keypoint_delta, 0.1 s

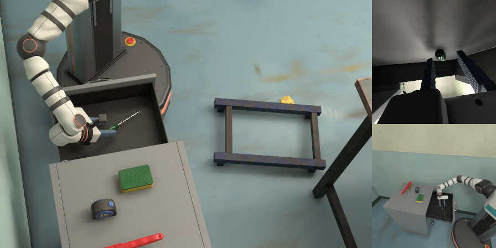R -78 1808 942, 67 63 38, -58 13 81, 47. Camera 1834, 8 87 48, 100 -10 0

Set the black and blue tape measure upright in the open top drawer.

R506465484493507506486510500
